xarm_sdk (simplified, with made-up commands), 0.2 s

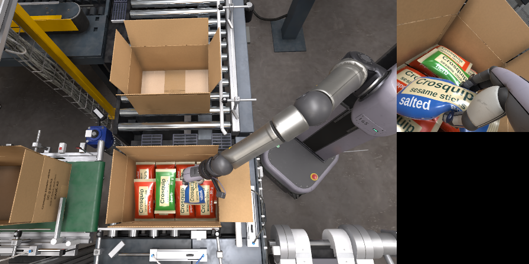R 669 -305 191, 12 8 -99, 69 -72 3, 28, tips 12 14 105, 18 55 106, 3 53 105, -11 48 102. Camera 701 -195 1095, -20 -24 -95, -70 71 -4
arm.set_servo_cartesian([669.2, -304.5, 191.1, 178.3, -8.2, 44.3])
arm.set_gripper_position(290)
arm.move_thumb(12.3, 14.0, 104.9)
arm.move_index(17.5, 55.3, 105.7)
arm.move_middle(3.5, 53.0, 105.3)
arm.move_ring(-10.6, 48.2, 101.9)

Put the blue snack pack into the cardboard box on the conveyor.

arm.set_servo_cartesian([668.6, -303.9, 222.8, 178.2, -8.3, 44.3])
arm.set_gripper_position(132)
arm.move_thumb(12.6, 17.1, 104.7)
arm.move_index(17.4, 52.5, 105.1)
arm.move_middle(3.5, 52.2, 105.1)
arm.move_ring(-10.6, 47.6, 101.9)
